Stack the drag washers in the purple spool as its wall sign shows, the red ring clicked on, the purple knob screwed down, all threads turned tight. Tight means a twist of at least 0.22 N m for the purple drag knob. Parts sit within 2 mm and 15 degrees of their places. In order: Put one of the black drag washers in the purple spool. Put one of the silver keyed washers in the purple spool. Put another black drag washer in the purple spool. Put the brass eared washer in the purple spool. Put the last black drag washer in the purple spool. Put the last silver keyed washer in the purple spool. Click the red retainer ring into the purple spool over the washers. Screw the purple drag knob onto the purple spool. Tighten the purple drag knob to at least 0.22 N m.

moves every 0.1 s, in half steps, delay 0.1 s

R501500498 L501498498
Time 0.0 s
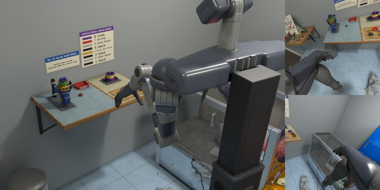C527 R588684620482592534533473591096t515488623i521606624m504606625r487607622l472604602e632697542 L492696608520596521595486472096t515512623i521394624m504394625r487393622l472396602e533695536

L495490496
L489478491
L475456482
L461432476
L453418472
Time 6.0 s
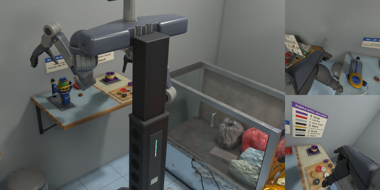C527 R480684705477593530516474595072t515488623i515606624m506544574r490540566l478539560e539697634 L373666662516596524598486489096t515512623i521394624m504394625r487393622l472396602e431678635

B516501503
B508501502
hold
hold
hold
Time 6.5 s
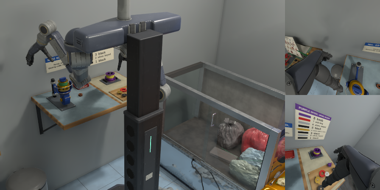C527 R474684710476593530516474595072t515488623i515606624m506544574r490540566l478539560e533697640 L368666666516596524599486490096t515512623i521394624m504394625r487393622l472396602e425678640

hold
hold
hold
hold
hold
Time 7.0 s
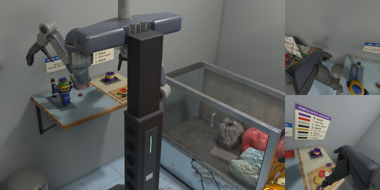C527 R474684710477593530516474595072t515488623i515606624m506544574r490540566l478539560e533697641 L368666666516596524599486490096t515512623i521394624m504394625r487393622l472396602e425678640

R512504508498500499500t500505501i500496501
R521512522497500497500t500512501i500489501
R534526542494498495500t500513501i500488501
R545540555488496492500t500511498i500487494
R550550560487496490500t500510492i500487487
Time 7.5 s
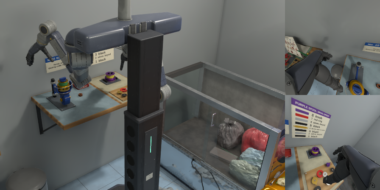C527 R479687715479594526514476596055t515499624i515595625m506544574r490540566l478539560e532696637 L368666666516596524599486490096t515512623i521394624m504394625r487393622l472396602e425678640

R550560560488498488500t500513484i500488483
R545568555486498487500t501510485i500496492
R541574551486496487500t500504491i500498495
R537580545486496487500t499502499i500498500l501500499
R531582538486496487500t500508500i502490497m500500497r500500498l501500498
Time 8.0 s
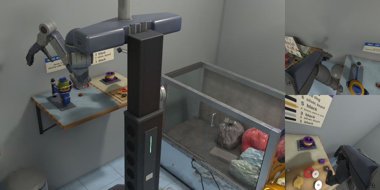C527 R491705731489599512509489599031t516515608i515579609m506544574r490540566l478539560e525698638 L368666666516596524599486490096t515512623i521394624m504394625r487393622l472396602e425678640

R527584532488498488500t500504499i500497499m500500499r500500499l500500499
R521582527490498489500t501509497i501493497m500500498r500500498l500500498
R514572517494498493500t500496499i499505500m500500502r500500501l500500501
R509558509498500495500
R505538502499500497500
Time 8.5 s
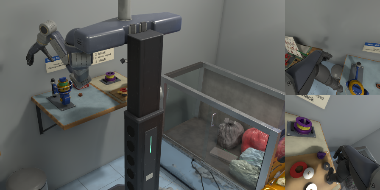C527 R498728739499600501505499600020t516522606i517572606m506544573r490540565l479539558e522699641 L368666666516596524599486490096t515512623i521394624m504394625r487393622l472396602e425678640

R501522498
R501510498
hold
hold
hold
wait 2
